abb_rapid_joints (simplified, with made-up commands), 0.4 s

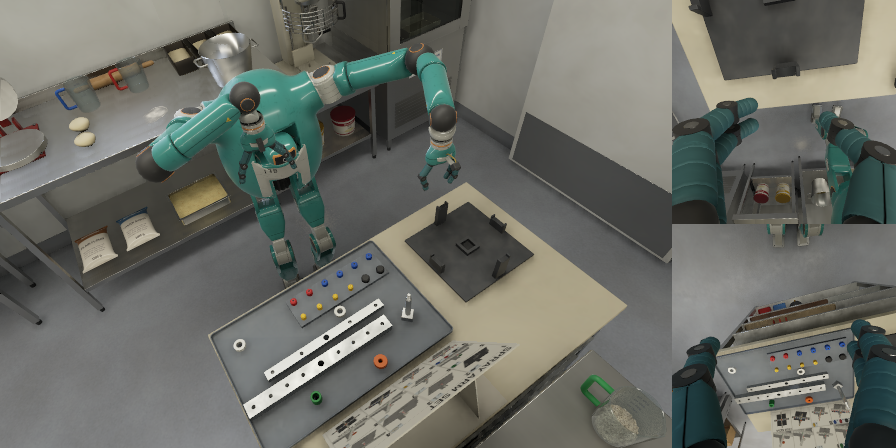R joints 111 48 -51 102 115 -114 -3, 366 -71 328, 0 0 -100, 0 100 0, 126, tips 0 -75 146, 12 74 147, -12 74 147. L joints 106 83 -92 86 -74 88 -66, 495 411 177, 1 4 -100, 1 -100 -4, 61, tips 0 45 146, 12 -34 147, -12 -34 147. Torso joints 474. Base. Camera 1264 -137 1099, -62 16 -76, 37 92 -10
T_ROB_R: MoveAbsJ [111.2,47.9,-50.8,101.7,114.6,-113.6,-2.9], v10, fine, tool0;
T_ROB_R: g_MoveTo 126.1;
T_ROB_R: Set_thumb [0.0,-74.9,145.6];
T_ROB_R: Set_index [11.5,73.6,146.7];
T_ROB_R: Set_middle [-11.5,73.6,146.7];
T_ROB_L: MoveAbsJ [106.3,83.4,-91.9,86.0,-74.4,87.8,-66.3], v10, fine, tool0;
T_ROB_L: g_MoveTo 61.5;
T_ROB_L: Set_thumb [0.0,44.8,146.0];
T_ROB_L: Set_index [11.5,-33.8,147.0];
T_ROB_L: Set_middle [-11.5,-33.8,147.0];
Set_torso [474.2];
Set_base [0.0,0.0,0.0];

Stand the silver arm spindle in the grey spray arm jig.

T_ROB_L: MoveAbsJ [105.7,83.6,-92.0,86.3,-74.9,87.0,-66.3], v20, fine, tool0;
T_ROB_L: g_MoveTo 34.5;
T_ROB_L: Set_thumb [0.0,27.5,146.1];
T_ROB_L: Set_index [11.5,-21.7,147.0];
T_ROB_L: Set_middle [-11.5,-21.7,147.0];
